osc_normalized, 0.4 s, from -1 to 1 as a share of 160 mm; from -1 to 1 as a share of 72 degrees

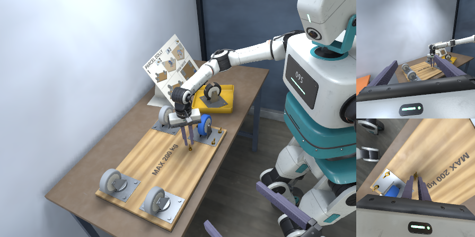R 529 -154 74, 0 0 -100, 100 1 0, 16. L 461 406 427, 46 -89 -7, -89 -46 3, 128. Base. Camera 536 686 919, 2 -77 -64, -98 10 -15

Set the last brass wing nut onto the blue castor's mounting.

[-0.006, 0.012, -0.177, 0.000, 0.000, 0.008, 0.75, 0.000, 0.000, 0.000, 0.000, 0.000, 0.000, -1.00, 0.000, 0.000, 0.000]
